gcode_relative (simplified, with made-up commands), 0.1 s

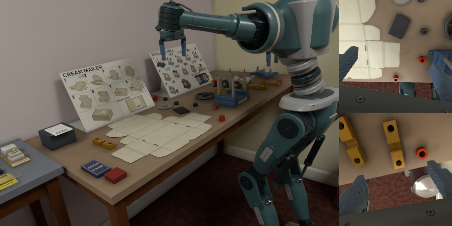R 373 -351 144, -1 0 -100, 19 -98 0, 95. L 449 319 292, 0 0 -100, 0 -100 0, 110. Base. Camera -609 1066 471, 79 -51 -34, -57 -81 -10

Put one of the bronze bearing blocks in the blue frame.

T1 G91 G1 X0.1 Y0.0 Z-14.4 A0.0 B0.0 C0.0 S59.3
